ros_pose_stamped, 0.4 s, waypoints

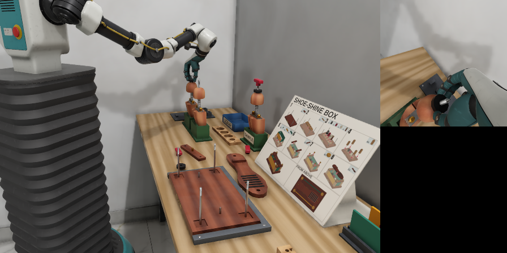R 605 -283 259, 1 0 -100, 38 93 0, 27, tips 14 26 124, 24 68 126, 6 68 125, -10 41 63, -21 39 57. Base. Camera -699 -1090 536, 80 50 -33, 53 -85 -1
pose: {position: {x: 0.6048, y: -0.2826, z: 0.2587}, orientation: {x: 0.191, y: 0.982, z: 0.001, w: 0.003}}
gripper: {position: 0.0275}
thumb: {thumb_x: 0.0144, thumb_y: 0.0256, thumb_z: 0.1243}
index: {index_x: 0.0240, index_y: 0.0682, index_z: 0.1255}
middle: {middle_x: 0.0063, middle_y: 0.0680, middle_z: 0.1248}
ring: {ring_x: -0.0097, ring_y: 0.0406, ring_z: 0.0632}
little: {little_x: -0.0208, little_y: 0.0391, little_z: 0.0570}
base: {forward: 0.0000, left: 0.0000, turn_left: 0.000}

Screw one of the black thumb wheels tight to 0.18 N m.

pose: {position: {x: 0.6035, y: -0.2822, z: 0.2578}, orientation: {x: 0.492, y: 0.871, z: 0.000, w: 0.001}}
gripper: {position: 0.0123}
thumb: {thumb_x: 0.0172, thumb_y: 0.0457, thumb_z: 0.1182}
index: {index_x: 0.0221, index_y: 0.0561, index_z: 0.1225}
middle: {middle_x: 0.0063, middle_y: 0.0590, middle_z: 0.1218}
ring: {ring_x: -0.0096, ring_y: 0.0406, ring_z: 0.0584}
little: {little_x: -0.0207, little_y: 0.0393, little_z: 0.0533}
